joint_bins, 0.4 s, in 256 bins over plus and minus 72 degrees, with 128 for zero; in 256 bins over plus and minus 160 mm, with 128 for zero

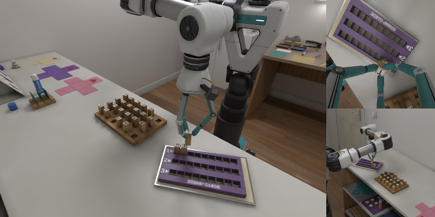R joints 108 20 -99 103 101 -83 142, 572 27 114, 0 0 -100, 48 -88 0, 17, tips 0 -13 199, 13 7 200, -14 8 199. Torso joints 276. Base. Camera 950 221 477, -66 -51 -56, -61 79 0

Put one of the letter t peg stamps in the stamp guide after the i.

128 128 128 128 128 128 129 2 128 127 128 127 130 127 128 128 128 128 128 128 128
